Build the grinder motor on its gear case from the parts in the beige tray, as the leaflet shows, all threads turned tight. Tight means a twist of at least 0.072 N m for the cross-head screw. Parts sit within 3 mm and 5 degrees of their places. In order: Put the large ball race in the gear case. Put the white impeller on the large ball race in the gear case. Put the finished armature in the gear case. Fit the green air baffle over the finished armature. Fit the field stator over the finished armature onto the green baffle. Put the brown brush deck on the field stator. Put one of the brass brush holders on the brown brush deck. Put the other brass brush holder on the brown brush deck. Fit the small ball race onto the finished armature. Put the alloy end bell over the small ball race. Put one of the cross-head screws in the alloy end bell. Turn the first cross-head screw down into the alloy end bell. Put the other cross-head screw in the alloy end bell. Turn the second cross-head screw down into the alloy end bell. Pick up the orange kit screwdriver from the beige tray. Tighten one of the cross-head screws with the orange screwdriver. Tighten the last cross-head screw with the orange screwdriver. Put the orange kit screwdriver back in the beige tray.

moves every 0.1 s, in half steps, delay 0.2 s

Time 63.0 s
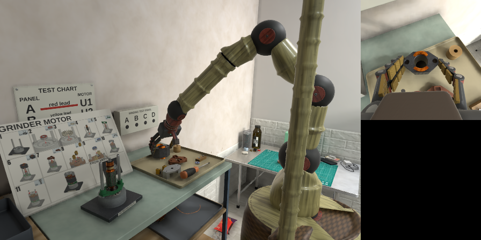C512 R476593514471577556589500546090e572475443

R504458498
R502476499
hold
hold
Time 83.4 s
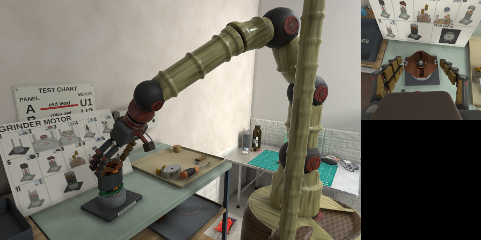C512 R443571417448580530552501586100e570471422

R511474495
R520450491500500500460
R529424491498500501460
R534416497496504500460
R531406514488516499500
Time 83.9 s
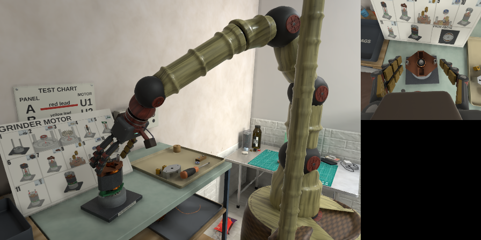C512 R445567416448580530551501586100e573470422

R530412532479528497460
R532446554470538497460
R537488569466544494460
R541528578465550492460
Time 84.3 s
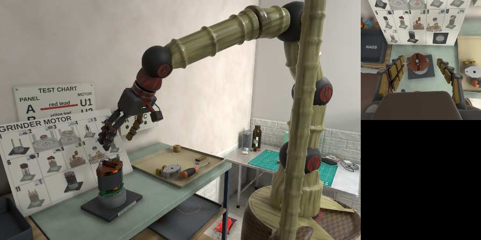C512 R451549419451583528560508580082e582466425

R542546580465554492460
R544556581467556491463
R544554579469556490500
R543554577473558489500
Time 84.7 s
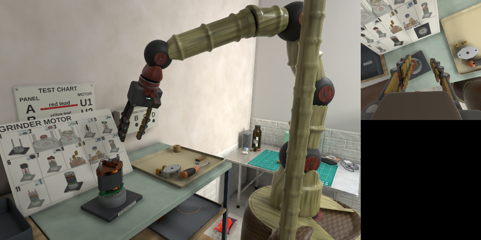C512 R459553434464591521583521551046e584465429

R543554577474558486500
R544554579477558484500
R546556584479558483500
R549560590483558483500
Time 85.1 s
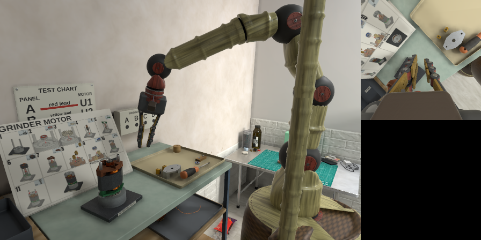C512 R467565450479597512598521508019e581467433

R551566591485556483500
R547572582489546485500
R539572570494534487500
R527562543499518494500
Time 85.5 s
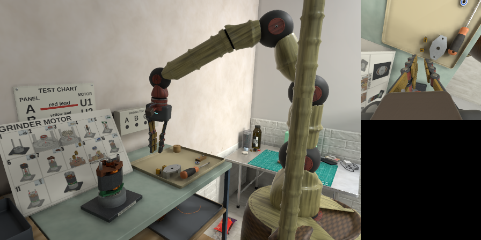C512 R476578469494600503594507465019e573469439

R512546516501506497500
R505522502
R502506499
Re492494502
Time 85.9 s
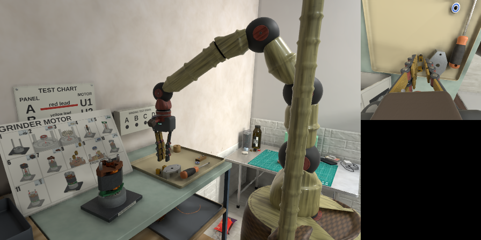C512 R482592479500600499587500450019e566472445

hold
hold
hold
hold
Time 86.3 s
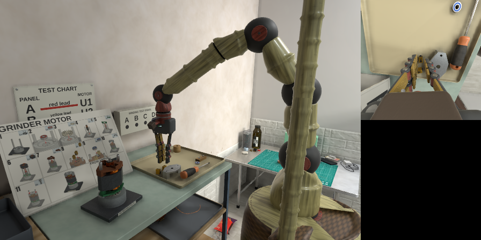C512 R481593479500600500587500450019e566472445

R503510501
R503522501
R504526498
R502518499
R502508499
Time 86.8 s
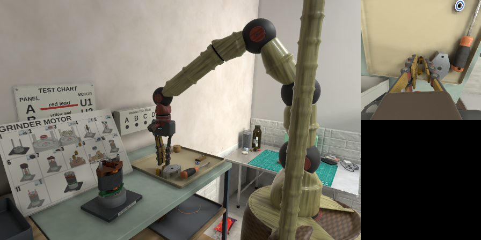C512 R481597479500600500587500451019e564473446

hold
hold
R504496500501500502489
hold
hold
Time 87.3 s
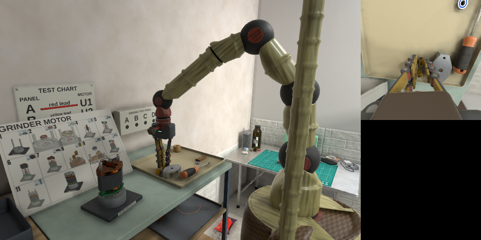C512 R481599479500600500587500451019e563474446

hold
hold
hold
hold
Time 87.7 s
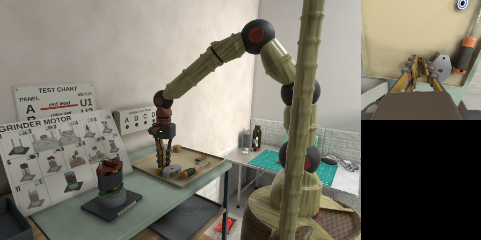C512 R482599479499600500587501451014e564474446

hold
R502494499500500500496
R502478499
R502462499
R503454501
